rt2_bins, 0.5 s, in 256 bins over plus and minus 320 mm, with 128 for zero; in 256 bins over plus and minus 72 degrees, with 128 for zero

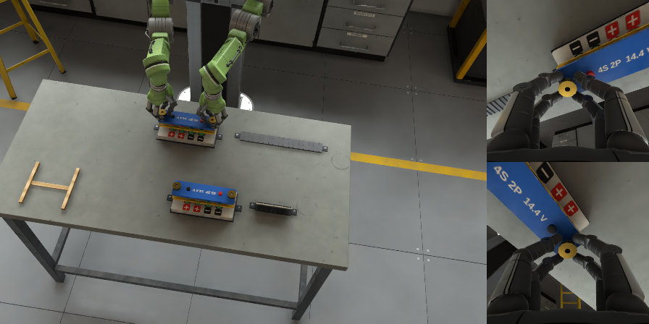R 552 -92 106, 0 0 -100, 80 -60 0, 15, tips 18 -16 147, 18 15 147, -18 15 146, -18 -15 146. L 550 100 106, -1 0 -100, -43 -90 0, 15, tips 19 16 146, 18 -15 146, -18 -15 146, -18 15 146. Base. Camera 1629 290 1548, -54 -3 -84, -15 99 6

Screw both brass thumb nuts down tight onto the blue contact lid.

0 128 128 129 128 128 226 217 128 128 128 128 128 128 128 128 128 128 128 128 128 128 129 128 127 227 218 128 128 128 128 128 128 128 128 128 128 128 128 128 128 128
